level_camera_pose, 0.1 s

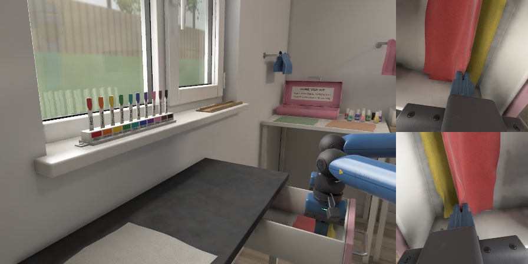R 407 457 824, -4 100 1, -90 -4 43, 4. L 330 456 664, -4 100 3, 90 5 -43, 2. Base. Camera 1163, 0 23 97, 100 0 0
R602614456496600501410496543004 L582614416496600503590505457002 B500500500

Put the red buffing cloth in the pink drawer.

R604616455498600501410498544002 L584616415498600502590503456000
